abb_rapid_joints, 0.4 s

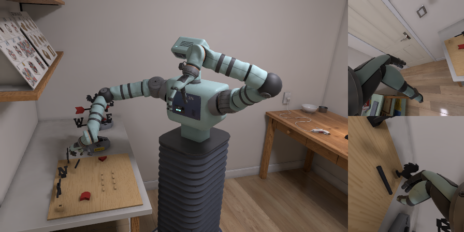R joints 60 65 -85 88 77 -109 120, 453 -469 59, -41 -39 -82, 69 -72 0, 20, tips 13 23 105, 18 55 105, 4 56 105. L joints 117 81 -69 116 130 -109 98, 422 200 501, 0 0 -100, -100 0 0, 81, tips 13 10 103, 18 -89 104, 3 -90 105. Torso joints 297. Base. Camera 1192 785 807, -74 -58 -34, -63 78 4
T_ROB_R: MoveAbsJ [60.3,64.9,-84.8,88.0,76.8,-109.1,119.6], vmax, fine, tool0;
T_ROB_R: g_MoveTo 19.6;
T_ROB_R: Set_thumb [12.9,23.5,104.6];
T_ROB_R: Set_index [18.0,55.4,105.0];
T_ROB_R: Set_middle [3.5,55.9,105.2];
T_ROB_L: MoveAbsJ [117.1,81.0,-69.0,115.9,130.1,-108.6,97.7], vmax, fine, tool0;
T_ROB_L: g_MoveTo 80.6;
T_ROB_L: Set_thumb [12.7,10.3,103.3];
T_ROB_L: Set_index [17.8,-89.0,104.3];
T_ROB_L: Set_middle [3.4,-89.5,105.2];
Set_torso [297.3];
Set_base [0.0,0.0,0.0];

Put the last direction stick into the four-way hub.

T_ROB_R: MoveAbsJ [60.4,64.9,-84.8,88.0,76.8,-109.0,119.4], vmax, fine, tool0;
T_ROB_R: g_MoveTo 47.8;
T_ROB_R: Set_thumb [12.8,-7.0,104.8];
T_ROB_R: Set_index [14.9,84.3,106.1];
T_ROB_R: Set_middle [4.5,36.4,71.7];
